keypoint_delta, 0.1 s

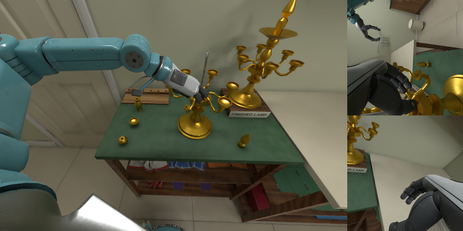R 452 195 100, -9 99 10, 76 0 65, 52, tips 15 13 124, 24 80 125, 6 80 125. L 66 273 352, 37 79 49, -86 8 51, 23, tips 15 -28 124, 24 -66 125, 6 -66 125. Base. Camera 489, 0 72 69, 100 0 0

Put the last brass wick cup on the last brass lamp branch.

R500500500503500502497500497t500500500i500500500m500500500 L489475493490505498505503489t500506500i500494500m500493500
